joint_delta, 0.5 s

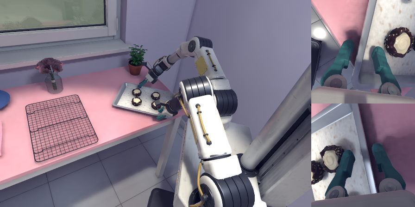R joints 64 61 13 79 -135 -43 -90, 447 -531 33, 60 25 -76, 3 -96 -29, 30. L joints -59 59 22 85 -79 42 -43, 283 -313 34, 51 -20 -84, 3 -97 25, 31. Torso joints 607. Camera 243 443 744, 7 -76 -65, -97 -21 14

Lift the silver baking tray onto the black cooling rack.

R497511500496502505496470 L497513496489497496501469
